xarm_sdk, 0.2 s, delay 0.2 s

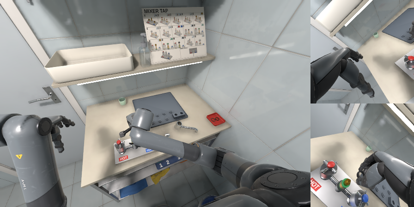R 508 -5 161, 3 1 -100, 97 26 4, 21, tips 17 27 124, 25 64 125, 6 64 124, -13 42 57. L 468 267 272, 0 0 -100, -100 0 0, 96, tips 17 13 122, 29 -106 123, 6 -107 125, -18 -107 121. Base. Camera 130 -22 682, 71 -19 -68, -26 -96 0
right.set_servo_cartesian([507.6, -4.6, 161.1, 177.9, -0.2, 105.0])
right.set_gripper_position(183)
right.move_thumb(16.7, 26.8, 123.5)
right.move_index(25.1, 64.1, 124.8)
right.move_middle(5.6, 63.8, 124.5)
right.move_ring(-13.5, 42.1, 56.8)
left.set_servo_cartesian([467.9, 266.7, 272.3, 179.9, -0.2, -90.0])
left.set_gripper_position(850)
left.move_thumb(16.9, 12.7, 122.0)
left.move_index(29.1, -106.0, 123.5)
left.move_middle(5.6, -106.9, 124.6)
left.move_ring(-18.0, -107.0, 121.0)
base.move(0.0, 0.0, 0.0)

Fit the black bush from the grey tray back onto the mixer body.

right.set_servo_cartesian([476.5, 9.0, 148.0, 177.9, -0.2, 108.3])
right.set_gripper_position(54)
right.move_thumb(18.7, 42.6, 119.5)
right.move_index(24.1, 55.5, 122.4)
right.move_middle(5.6, 56.1, 121.6)
right.move_ring(-13.2, 41.3, 57.3)
left.set_servo_cartesian([467.7, 266.7, 271.8, 179.9, -0.1, -90.0])
